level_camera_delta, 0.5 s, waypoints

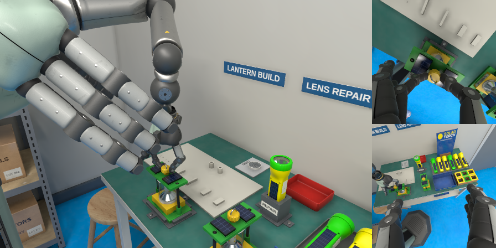R -74 103 272, 58 73 35, 48 3 -88, 126, tips 0 -75 145, 23 74 147, 0 74 147, -23 74 147. L -69 434 678, -5 100 2, 89 5 -45, 20, tips 0 20 144, 23 -84 142, 0 -18 146, -23 -85 143. Base. Camera 587, -1 41 91, 100 2 0

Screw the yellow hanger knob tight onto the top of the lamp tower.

R500500500 L500499500499636501485t500475488i500505503m500536480r500496498 B500500500
